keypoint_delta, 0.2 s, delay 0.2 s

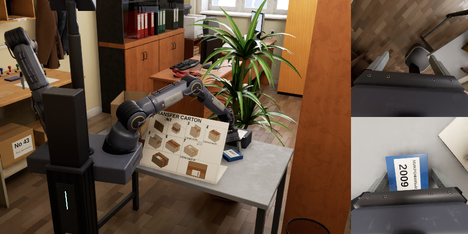R 317 917 1738, 15 94 -31, -90 -1 -44, 109. L -778 599 1915, 0 100 0, 95 0 31, 104. Base. Camera 932, 1 37 93, 100 -2 0

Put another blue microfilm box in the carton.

R498501500484499491520501509 L500500500500500500500500500 B500500500
